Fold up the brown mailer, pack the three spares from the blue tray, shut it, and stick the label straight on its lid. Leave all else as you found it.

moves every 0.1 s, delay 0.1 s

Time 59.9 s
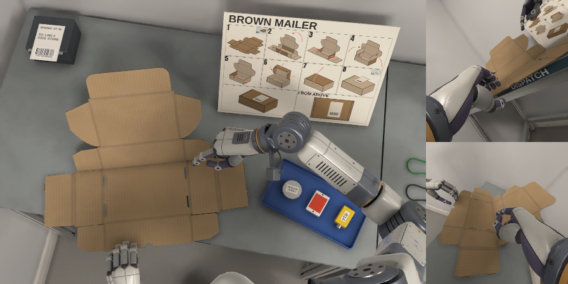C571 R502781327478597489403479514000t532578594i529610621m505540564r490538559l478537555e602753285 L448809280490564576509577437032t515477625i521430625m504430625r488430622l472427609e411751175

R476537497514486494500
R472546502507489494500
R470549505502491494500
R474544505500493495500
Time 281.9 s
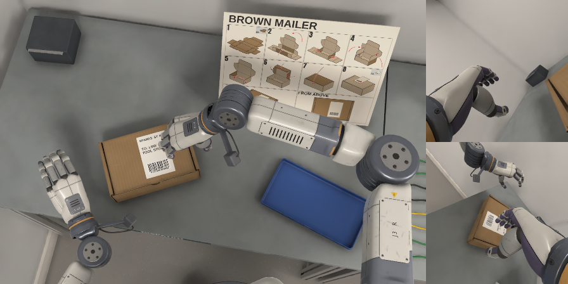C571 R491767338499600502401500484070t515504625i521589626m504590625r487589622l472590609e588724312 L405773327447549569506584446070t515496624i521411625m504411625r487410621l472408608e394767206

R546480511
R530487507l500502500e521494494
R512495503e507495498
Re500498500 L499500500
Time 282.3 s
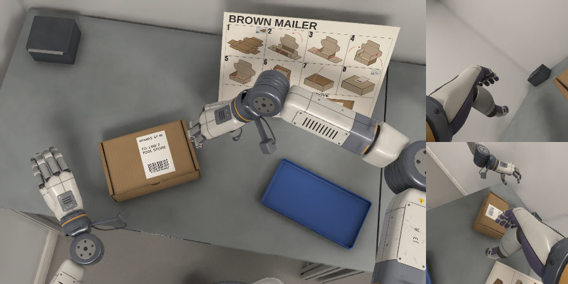C571 R502763340499600502401500484070t515504624i521589626m504590625r487590622l473590609e597722309 L404773327446548569506584446070t515496624i521411625m504411625r487410621l472409608e393766206

hold
hold
hold
hold
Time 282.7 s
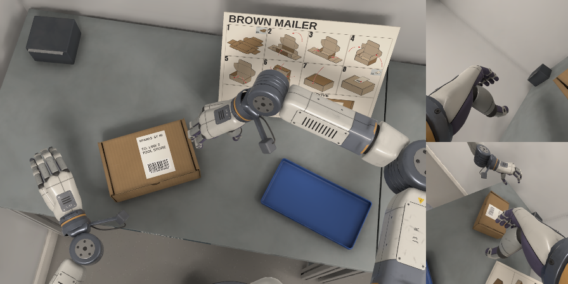C571 R501763340500600502401500484070t515504624i521589626m504590625r487590622l473590609e597722309 L404773327446548569506584446070t515496624i521411625m504411625r487410621l472409608e393765206

R501500500 L501500499
hold
L500500499
hold
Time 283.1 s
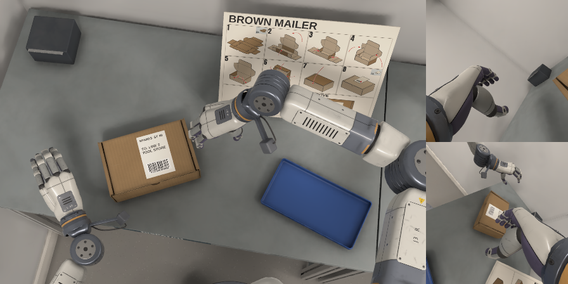C571 R502763340500600502401500484070t515504624i521589626m504590625r487590622l473590609e597722309 L404773327446548569506584446070t515496624i521411625m504411625r487410621l472409608e394765206

hold
hold
hold
hold
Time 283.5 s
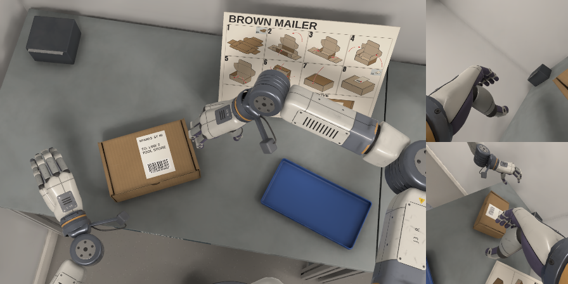C571 R502763340500600502401500484070t515504624i521589626m504590625r487590622l473590609e597722309 L404773327446549569506584446070t515496624i521411625m504411625r487410621l472409608e394765205

hold
hold
hold
hold
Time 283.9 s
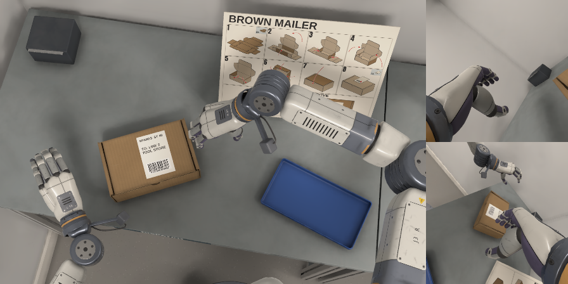C571 R502763340500600502401500484070t515504624i521589626m504590625r487590622l473590609e597722309 L404773327446548569506584446070t515496624i521411625m504411625r487410621l472409608e394765205

done
